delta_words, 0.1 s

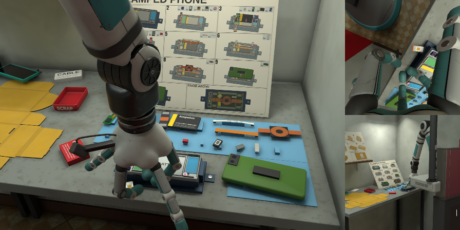R -67 442 410, 0 100 3, 62 -2 78, 19, tips 0 -17 132, 113 -37 129, 10 14 132, -10 14 133, -112 -36 130. Base. Camera 485, -2 57 82, 100 4 0

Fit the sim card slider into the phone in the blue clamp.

R left 8 down 1 away 3 tipaway 3 cw 14 close 1t500500500i500500500m500500500r501499500l500500500
